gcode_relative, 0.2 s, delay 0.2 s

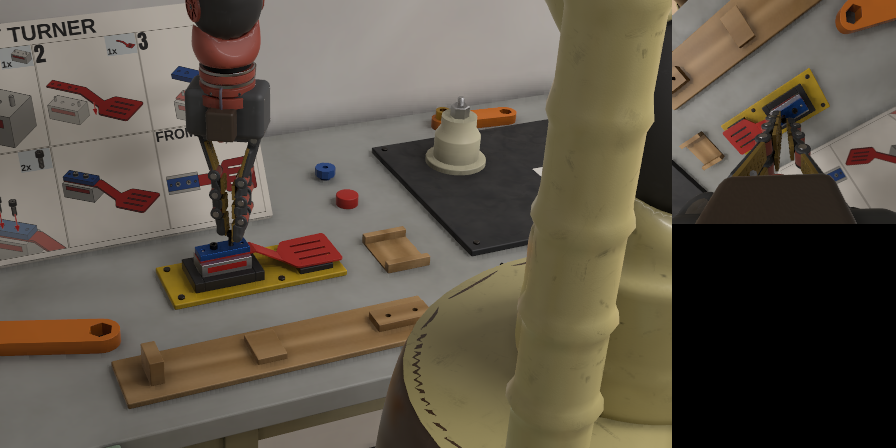R 663 -154 901, -1 0 -100, 78 62 -1, 8. Camera -262 595 1594, 61 -61 -51, -70 -72 3

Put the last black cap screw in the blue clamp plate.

G91 G1 X0.3 Y0.0 Z-2.4 A0.0 B0.0 C0.0 S0.0
